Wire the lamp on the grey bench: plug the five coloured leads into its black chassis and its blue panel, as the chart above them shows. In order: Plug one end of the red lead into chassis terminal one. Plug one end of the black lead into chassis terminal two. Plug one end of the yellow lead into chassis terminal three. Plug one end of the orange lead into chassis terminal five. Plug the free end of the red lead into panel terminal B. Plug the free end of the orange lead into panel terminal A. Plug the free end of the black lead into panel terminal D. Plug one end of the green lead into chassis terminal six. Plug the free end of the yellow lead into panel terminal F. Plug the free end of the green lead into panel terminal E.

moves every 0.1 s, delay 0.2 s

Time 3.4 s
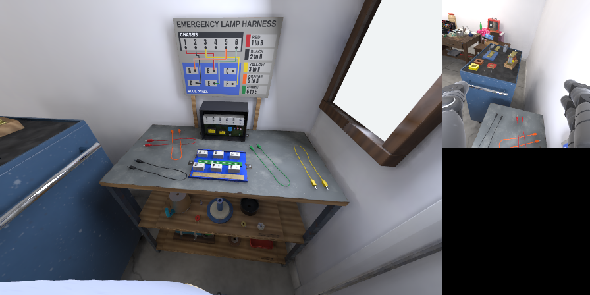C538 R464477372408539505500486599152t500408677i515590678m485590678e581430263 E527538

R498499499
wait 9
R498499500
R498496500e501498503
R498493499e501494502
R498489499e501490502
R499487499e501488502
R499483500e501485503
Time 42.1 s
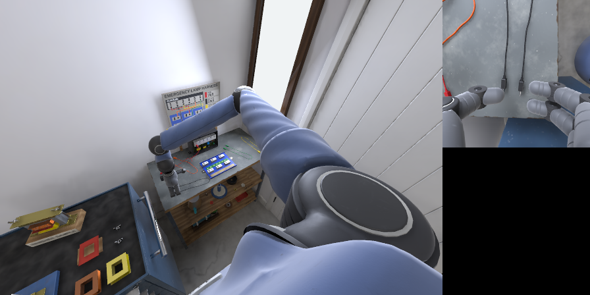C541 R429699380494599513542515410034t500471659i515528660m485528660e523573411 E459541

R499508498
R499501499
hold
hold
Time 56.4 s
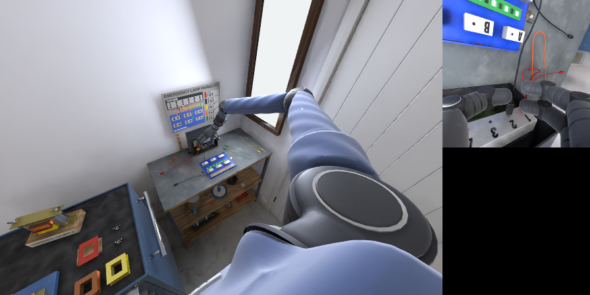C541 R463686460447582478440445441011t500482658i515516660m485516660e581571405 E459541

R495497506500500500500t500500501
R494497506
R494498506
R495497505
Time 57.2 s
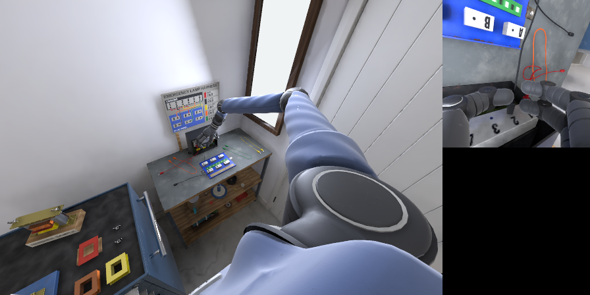C541 R461686463448582477439445442008t500485657i515516660m485516660e577571407 E459541

Rt500495503
R495496505t500490504i500504500m500504501
R500495500t500480504i500511500m500512501
R507493496t500478503m500511500
R520486493500500499500t500487501
R530475493501503498500t500500499
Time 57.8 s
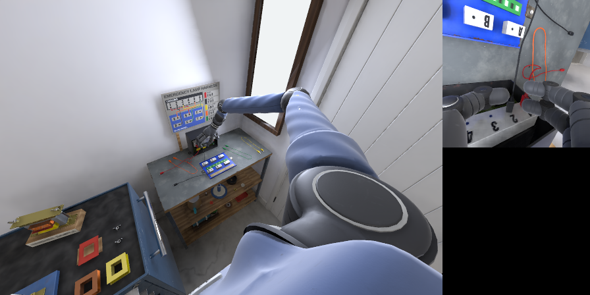C541 R463685462447582478440446442033t500469661i515524660m485524661e580571406 E459541

R536474495502513494500t500506499
R537481497502522490500t500505499
R535488499503526489500t500503499e532490486
R532492501505527490500
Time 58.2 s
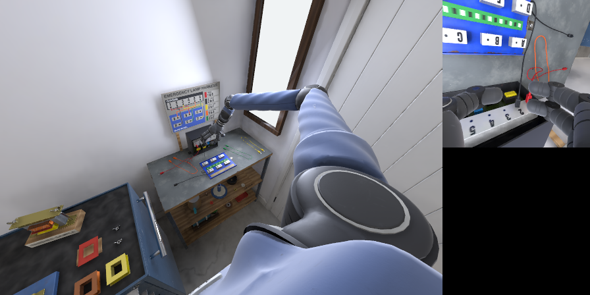C541 R477677460452587489425453453035t500470659i515527661m485527660e597566400 E459541

R530494501506528492500
R531495500506530493500
R530496500507530496500
R530496501508530498500
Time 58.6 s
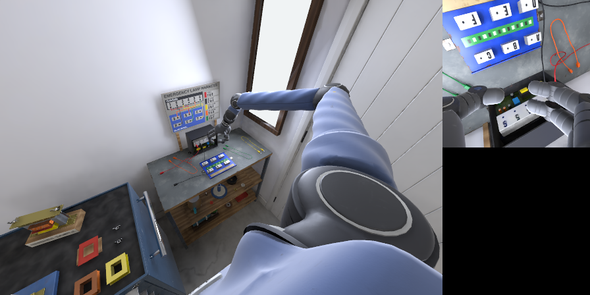C541 R491674462464592515407466486034t500471659i515527661m485527660e610563393 E459541

R532497501508531499500
R533498502508531501500
R536501502507533504500
R538501503505534507500e515499488
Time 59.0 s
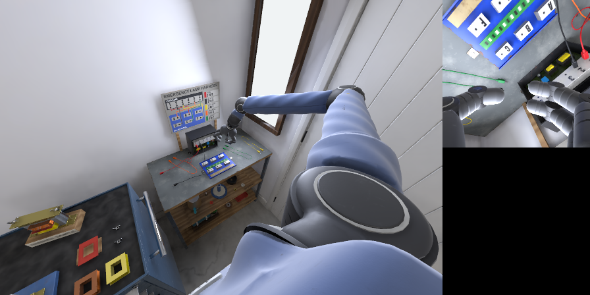C541 R505674464478589539409466525034t500471659i515527661m485527660e619563387 E459541

R540502504502535509500e513497490
R541503504500536511500
R543506505496536512500
R542507506493535512500
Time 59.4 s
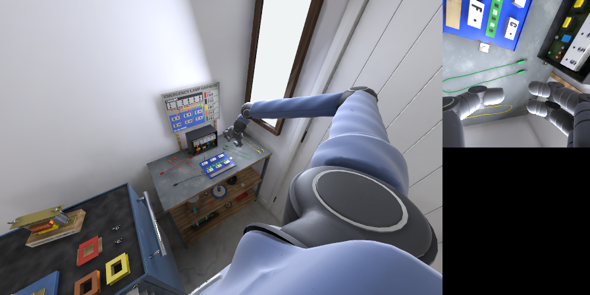C541 R523675467490586550439455565034t500471659i515527661m485527660e625562382 E459541

R541507506490534512500
R539508506488534511500
R539510506487533509500
R538512506486532508500
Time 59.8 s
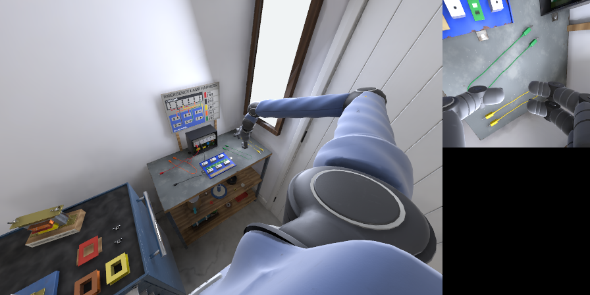C541 R541679470498591541489459591034t500471659i515527661m485527660e628562380 E459541

R538515507486532507500
R538519509487531505500
R537524509488528503500e481506515
R535528509490523501500
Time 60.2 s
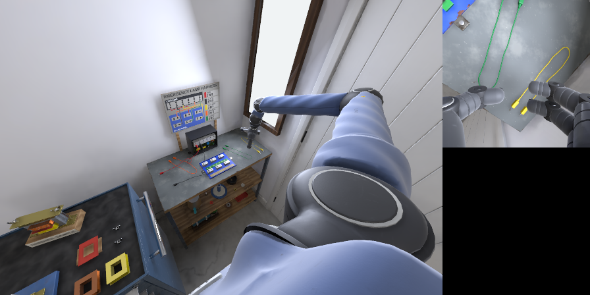C541 R558687473503598521537479591034t500471659i515527661m485527660e625563382 E459541

R528527509494516500500
R522526507497510499500
R514520505499505499500
R509515503500502499500
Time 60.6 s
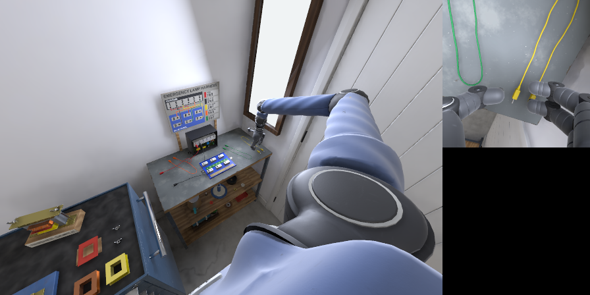C541 R570700477506599509560490580034t500471659i515527661m485527660e619566387 E459541

R504507501
hold
hold
hold
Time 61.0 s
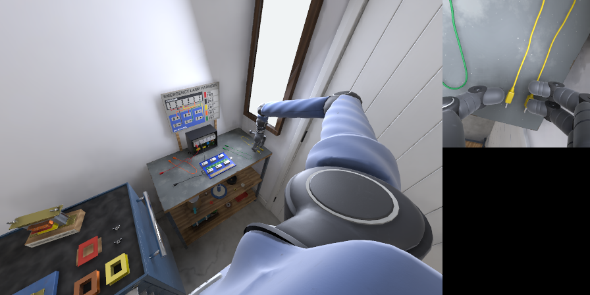C541 R573704478507599508561490579034t500471659i515527661m485527660e617568388 E459541

hold
R501498496501500502500t500505500i500494500m500495500
R502499493502499503500
R504501490503498503500m500495500
R503503490503498504500t500503500m500497500
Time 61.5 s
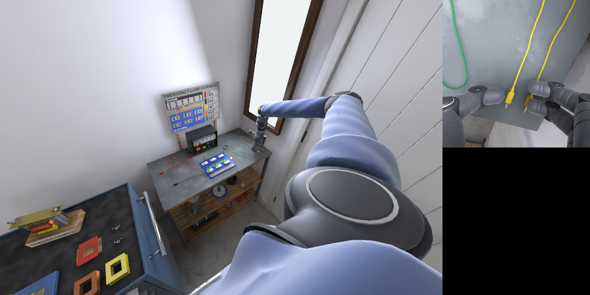C541 R573704477505599509561490579029t500473659i515525661m485525660e620567386 E459541

R502505492t500498500m500499500
R501506496t500502498i500496498m500497499
R499506499t500502500i500499500m500499500
R500507499t500503499i500497499m500498499
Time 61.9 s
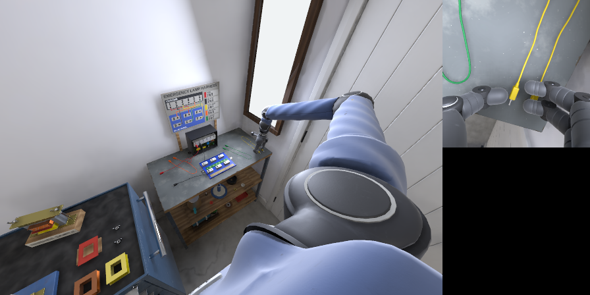C541 R574707474501599512560490580024t500475659i515521660m485522660e623567384 E459541

R500507498t500501501i500501501m500500501
R500506498i500501500
R500504498
R500504498
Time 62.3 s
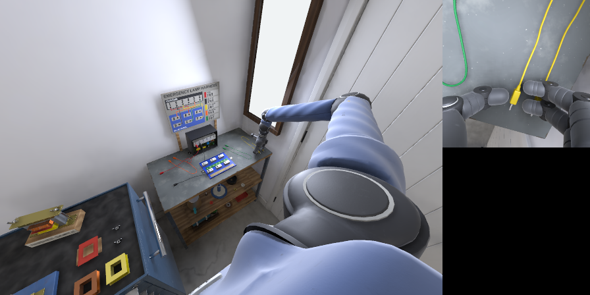C541 R574711474501599512560490580019t500478658i515519660m485520659e622568384 E459541

Rm500502501
hold
R501503499500500501500m500503502
Rm500504503
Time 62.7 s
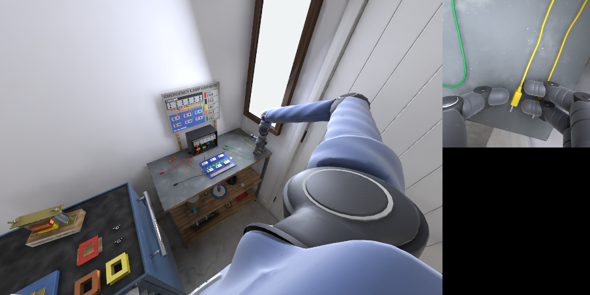C541 R574711475502599513560489580019t500478659i515520660m485519658e622569385 E459541

hold
Rt500504500i500496500m500500503
R501502499t500505500i500495500m500498502
R500501499m500498502
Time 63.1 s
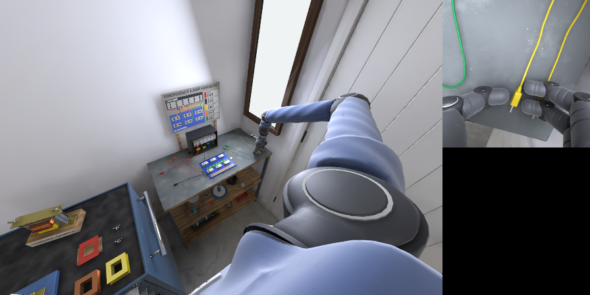C541 R574711475501599513560489579018t500478658i515520660m485518658e622569385 E459541

R500500498t500504500i500495500m500497502
Rt500503500i500495500m500497502
Rt500503500i500495500
R500499498t500504500i500495500m500497501
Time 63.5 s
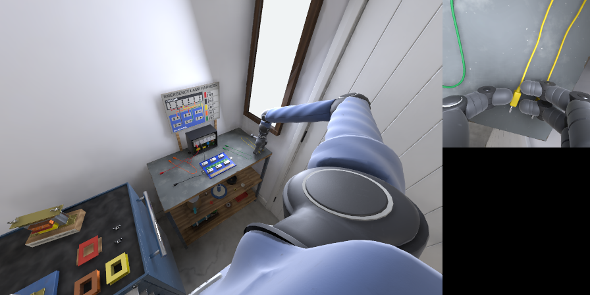C541 R574711475501599513560489579007t500484658i515514660m485514659e622569384 E459541

Rt500499500i500499500m500500501
Rt500501499i500498499m500499500
R500499498t500503498i500497498m500498499
R500498498
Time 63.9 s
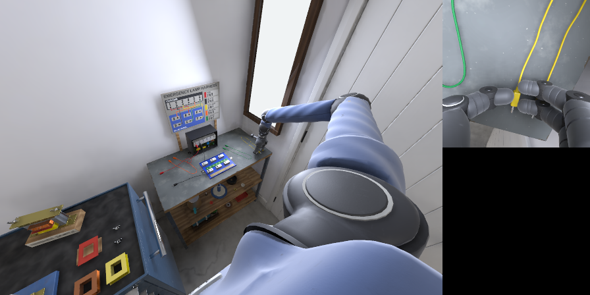C541 R574711475501599513560489580005t500484659i515512661m485513659e622568384 E459541

hold
hold
R500497499
hold
R500495499
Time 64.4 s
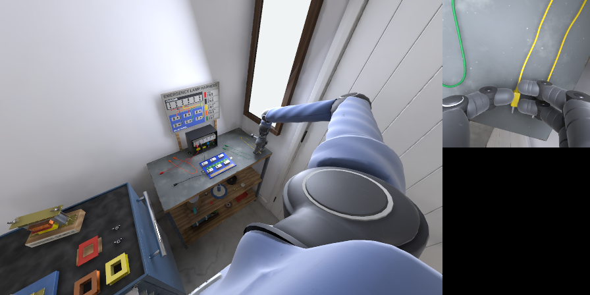C541 R574711474501599513560489580004t500485659i515511660m485513659e622568384 E459541

R500493498
R500491498
R499490499t500502499m500499500
R499488499
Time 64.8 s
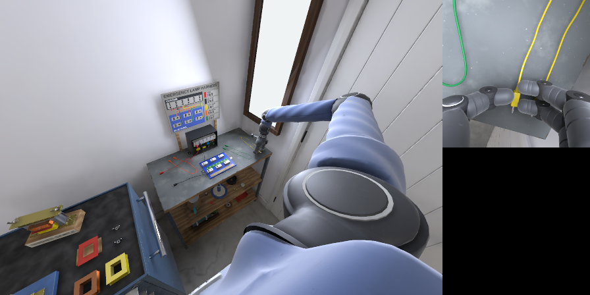C541 R574709474501599512560490580004t500485659i515511660m485513659e623568383 E459541

R500487499
R500491498i500498499
R500496498
hold
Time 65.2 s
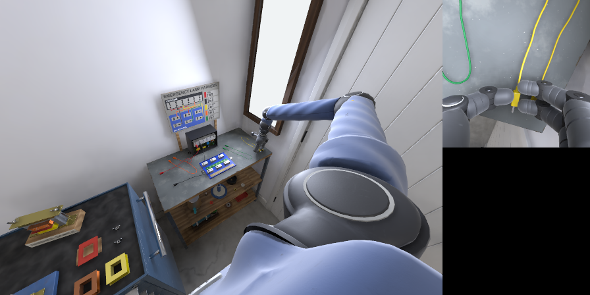C541 R574705474501599513560489579004t500485659i515511660m485513660e625567382 E459541

hold
R496490496500499500500
R491481494501498500500
R485472492503494499500
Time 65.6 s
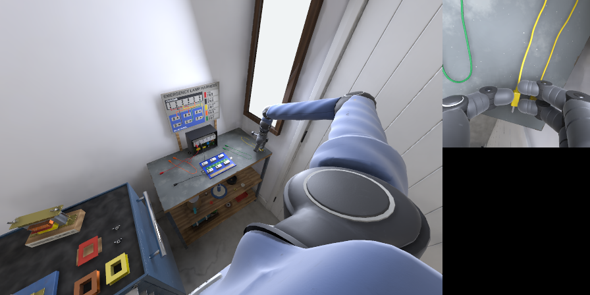C541 R573704474501599512559490580004t500485659i515511660m485513660e625566382 E459541

R478467489504489498500
R469465487507481497500
R462468486510474496500t500503499m500498499
R460473487513470494500i500497498
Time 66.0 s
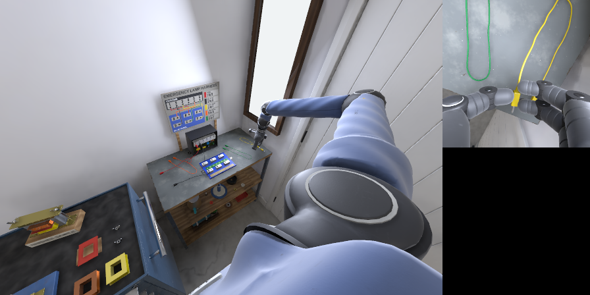C541 R564691470500598520544482588004t500485659i515511660m485513660e629563379 E459541

R460479488514468492500
R459484489515467489500t500503498m500497499
R459487490515466488500
R459489490513466487500
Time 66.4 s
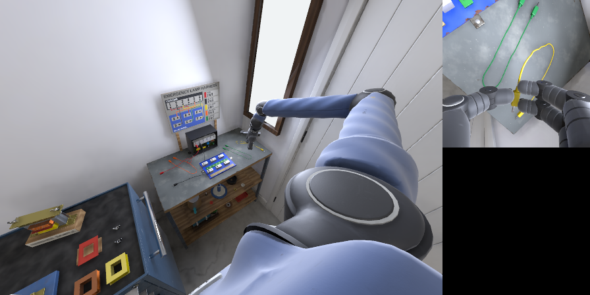C541 R547682466498592539497461592004t500485659i515511660m485513660e632562377 E459541

R459490490511465486500e492501507
R457492489507464485500e488501511
R456493491504464486500e486503512
R457497491500463488500e485503512
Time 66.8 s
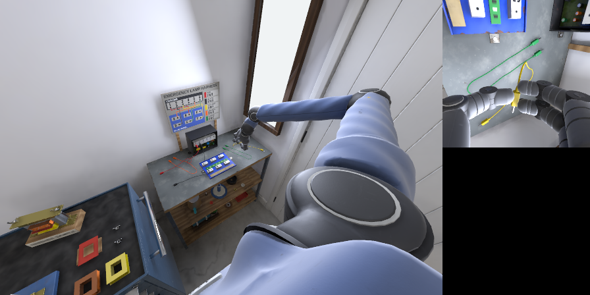C541 R529678463493586551444454569004t500485659i515511660m485513660e629562380 E459541

R460497492497464490500e484503512
R462497493495465492500e483502513
R464500493493466495500e480501514
R467501495491468498500
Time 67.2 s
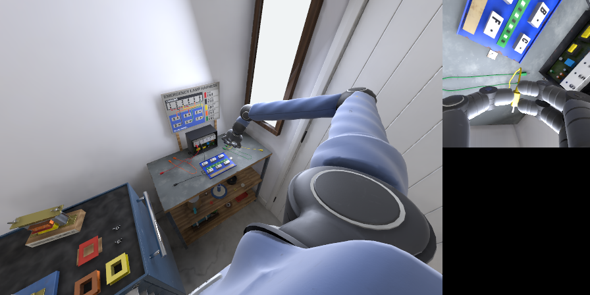C541 R511678459481589541410468529004t500485659i515511660m485513660e622563385 E459541

R469502495490469500500
R470502496490469502500
R470503497490470504500
R470504498490471507500
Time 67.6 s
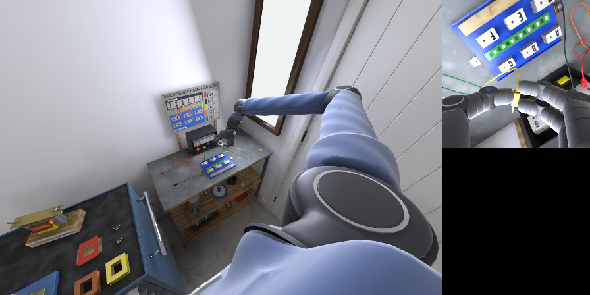C541 R497680457469594516405470488004t500485659i515511660m485513660e612564392 E459541

R469505500491471509500
R469506504493473510500
R468507506494475510500
R470508509496480509500e451507519
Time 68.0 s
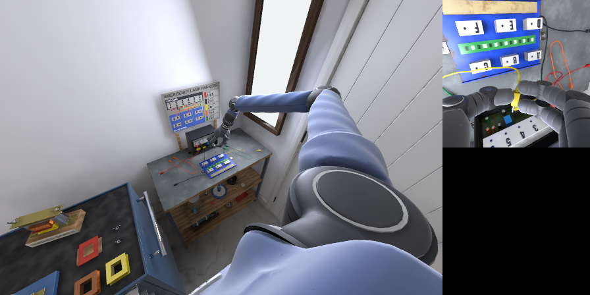C541 R483682457457589488422456455004t500485659i515511660m485513660e598567399 E459541

R474507512498486508500e455507517
R481504513499492505500
R488504511500497502500
R494501506
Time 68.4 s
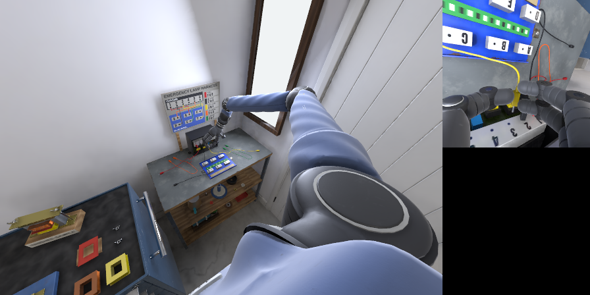C541 R472686462452583472440445442004t500485659i515511660m485513660e581570405 E459541

R498499501500500500500
hold
hold
R500498499501500500500
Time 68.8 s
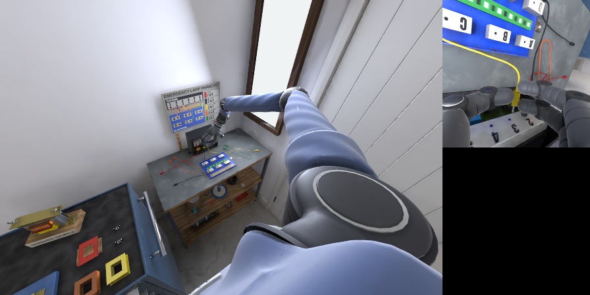C541 R470687464451583472441445442004t500485659i515511660m485513660e577571407 E459541

hold
hold
R500498498
hold
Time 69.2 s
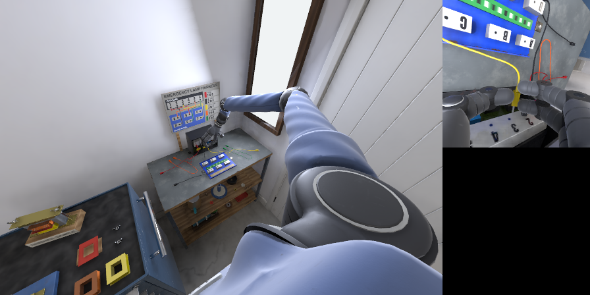C541 R470687464451583472441445441004t500485659i515511660m485513660e577571406 E459541

hold
hold
hold
hold
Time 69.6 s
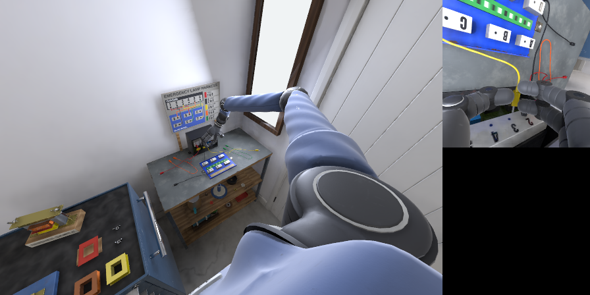C541 R471687464451583472441445441004t500485659i515511660m485513660e578571406 E459541

hold
hold
hold
hold
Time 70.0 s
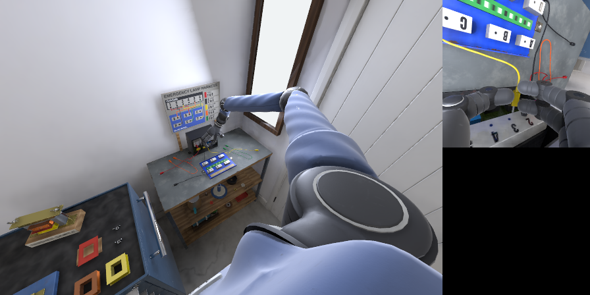C541 R471687464451583472441445441004t500485659i515511660m485513660e578571406 E459541

hold
hold
hold
hold
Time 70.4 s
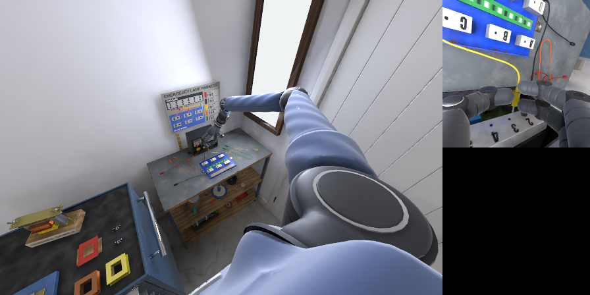C541 R470687464451583472441445441004t500485659i515511660m485513660e578571406 E459541

hold
hold
hold
hold
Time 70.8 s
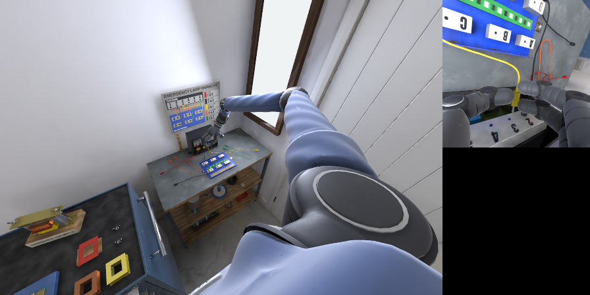C541 R470687464451583472441445441004t500485659i515511660m485513660e578571406 E459541

hold
hold
hold
hold
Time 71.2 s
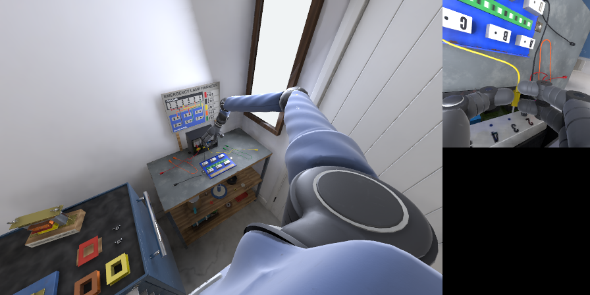C541 R470687464451583472441445441004t500485659i515511660m485513660e578571406 E459541

hold
hold
hold
hold
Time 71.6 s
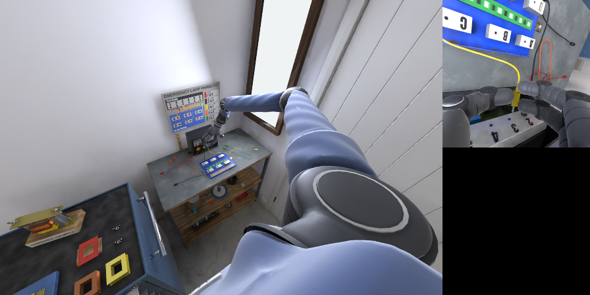C541 R470687464451583472441445441004t500485659i515511660m485513660e578571406 E459541

hold
hold
R500497503499501500500
R499496507
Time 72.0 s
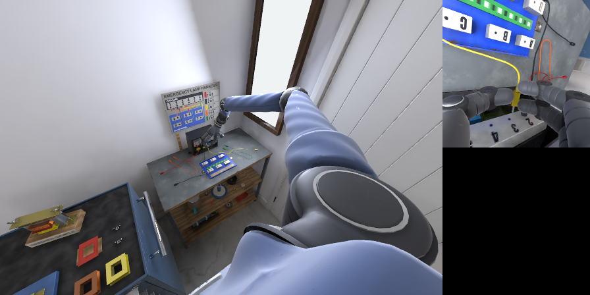C541 R470687464451583472441445441004t500485659i515511660m485513660e578571406 E459541

R498497506
R497499503500500499500
R496500501
R496501500
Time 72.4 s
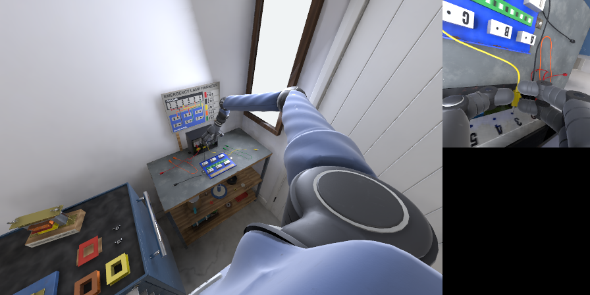C541 R470686467451583472440445442004t500485659i515511660m485513660e574571407 E459541

R497501499
R497500499
R498498500
R499497501
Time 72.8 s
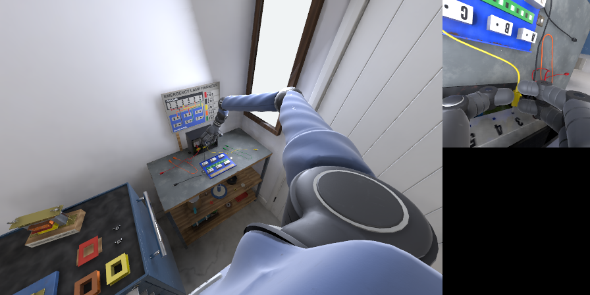C541 R468687467452583472440445442004t500485659i515511660m485513660e572571408 E459541

R499496503501501501500
R499497503502501501500
R499496503503502502500
R498496503503502502500
